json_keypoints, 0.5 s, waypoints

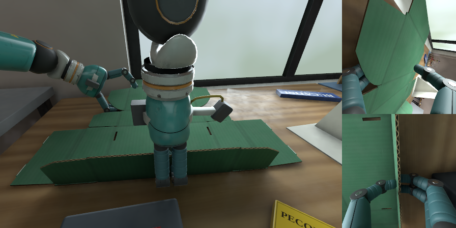R 384 -30 31, 6 0 -100, -100 2 -6, 0, tips 0 -12 130, 12 5 130, -12 5 130. L 676 63 47, 27 -77 -57, 18 -54 82, 60, tips 0 39 137, 12 -38 139, -12 -38 139. Base. Head -7 29. Camera 197 -11 246, 86 -11 -49, -13 -99 0
{"right": {"points": [377.6, -30.1, 150.9, 394.2, -30.1, 31.6, 374.3, -29.7, 30.5], "thumb": [0.0, -11.6, 129.8], "index": [11.5, 4.9, 130.4], "middle": [-11.5, 4.8, 130.1]}, "left": {"points": [643.6, 155.6, 116.2, 683.3, 41.0, 80.2, 668.7, 84.6, 14.5], "thumb": [0.0, 39.4, 137.5], "index": [11.5, -37.6, 138.6], "middle": [-11.5, -38.1, 138.6]}, "base": [0.0, 0.0, 0.000], "head": [-0.125, 0.513]}

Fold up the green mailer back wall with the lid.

{"right": {"points": [375.0, -30.2, 151.7, 409.6, -30.3, 33.4, 353.3, -29.4, 30.3], "thumb": [0.0, -32.0, 130.8], "index": [11.5, 29.3, 130.5], "middle": [-11.5, 27.1, 130.1]}, "left": {"points": [643.6, 155.4, 116.3, 683.4, 40.9, 80.1, 668.7, 84.6, 14.5], "index": [11.5, -37.5, 138.3], "middle": [-11.5, -38.0, 138.6]}, "base": [0.1, 0.0, 0.000]}
